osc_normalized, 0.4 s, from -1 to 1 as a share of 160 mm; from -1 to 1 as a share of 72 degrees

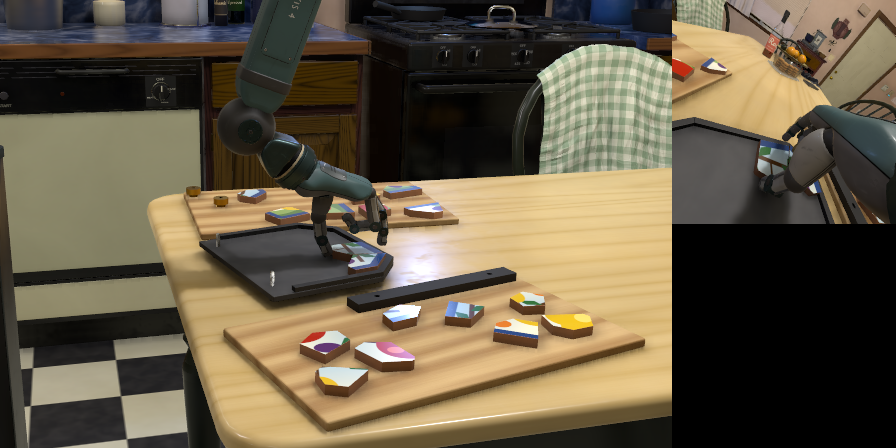R 449 118 786, 18 18 -97, 98 6 19, 43, tips 15 7 125, 15 86 125, 6 44 74. Base. Camera 409 -1138 1198, 1 96 -29, 100 0 2

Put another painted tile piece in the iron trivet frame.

[0.021, 0.001, -0.001, 0.000, 0.000, 0.000, 0.12, 0.000, 0.000, 0.000, 0.000, 0.000, 0.000, 0.000, 0.000, 0.000, 0.000, 0.000, 0.000]
